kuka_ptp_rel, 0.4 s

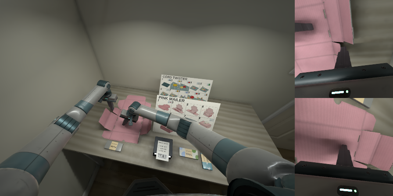R joints 43 4 -69 70 -130 61 -111, 594 147 15, 10 43 -89, 20 87 45, 0. L joints 50 19 -46 57 43 -90 10, 721 245 66, 1 1 -100, 23 97 1, 0. Torso joints 883. Base. Camera 129 -7 808, 68 -6 -73, -9 -100 0

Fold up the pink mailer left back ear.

R: PTP_REL {A1 0.00, A2 -0.01, A3 -0.01, A4 0.02, A5 -0.04, A6 0.02, A7 0.05}
L: PTP_REL {A1 -1.00, A2 -2.76, A3 -0.77, A4 2.52, A5 -1.61, A6 -1.30, A7 4.25}
